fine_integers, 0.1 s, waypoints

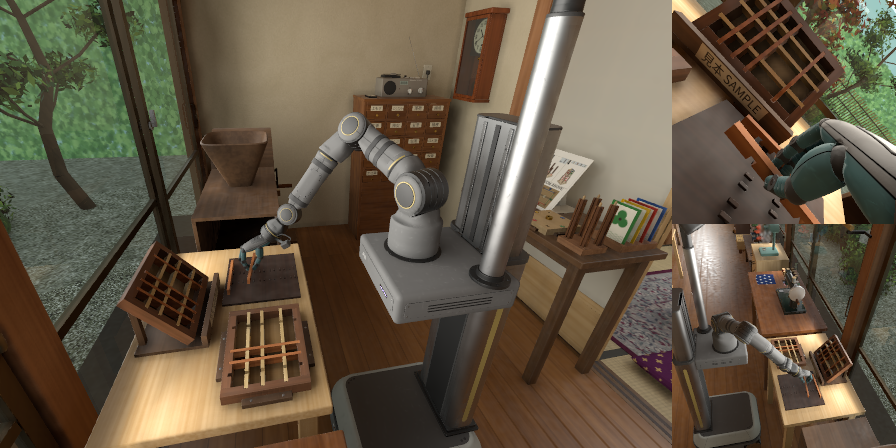R 493 -215 59, 14 -1 -99, 99 -2 14, 6, tips 13 29 104, 18 48 106, 4 47 105. Base. Camera 424 675 649, -20 -87 -45, -98 21 2
49347,-21527,5886,21712,21234,1441,603,1326,2909,10418,1779,4814,10558,363,4731,10516,0,0,0

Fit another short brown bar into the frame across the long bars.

49240,-20741,6771,21711,21230,1446,421,1312,2998,10453,1775,4722,10534,365,4643,10481,60,59,-3
